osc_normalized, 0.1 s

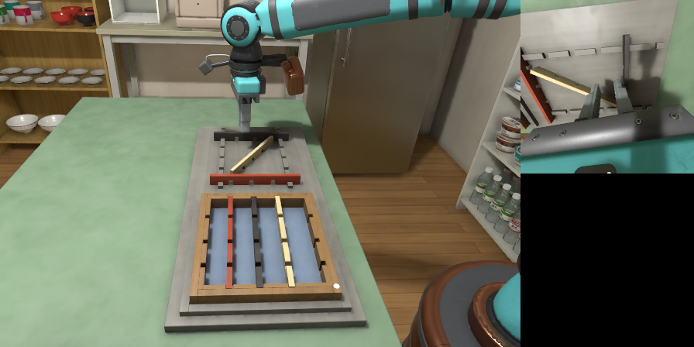R 807 -20 877, 0 1 -100, 48 -88 -1, 24. Camera 544 765 1264, 23 -81 -53, -96 -29 4

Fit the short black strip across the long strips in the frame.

[0.013, -0.024, -0.003, -0.002, 0.000, -0.024, 0.56]
